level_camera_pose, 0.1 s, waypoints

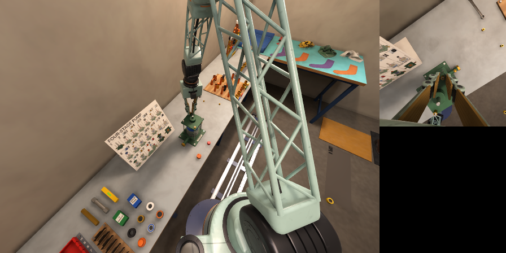R 7 744 665, 0 100 0, 96 0 27, 23. Base. Head -2 55. Camera 1762, 0 82 58, 100 0 0
R502686416500600500596500527023 B500500500 E500500

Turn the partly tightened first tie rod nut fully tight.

R502686416500600500599500489000 E503500
